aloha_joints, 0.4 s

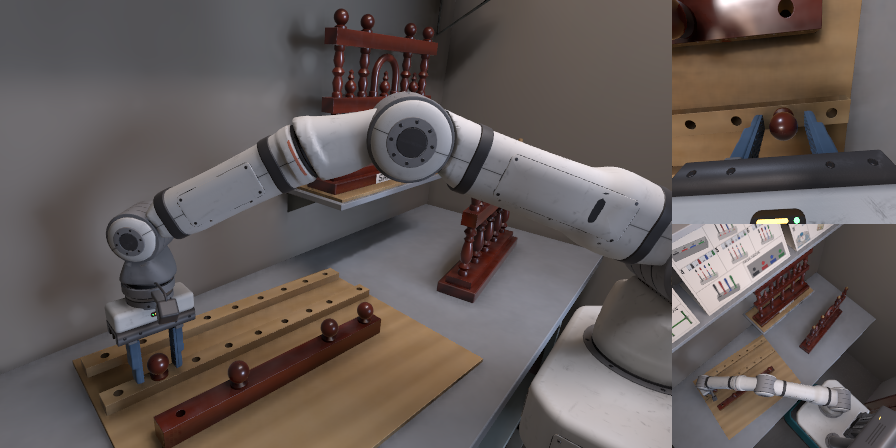R joints -38 66 54 0 60 45, 628 445 44, 0 0 -100, 12 99 0, 47. Torso joints 507. Base. Camera 94 684 494, 59 -72 -36, -76 -65 6
[-0.664, 1.147, 0.941, 0.004, 1.053, 0.786, 0.43, 0.507, 0.000, 0.000, 0.000]

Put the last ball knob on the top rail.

[-0.664, 1.145, 0.946, 0.004, 1.050, 0.786, 0.03, 0.507, 0.000, 0.000, 0.000]
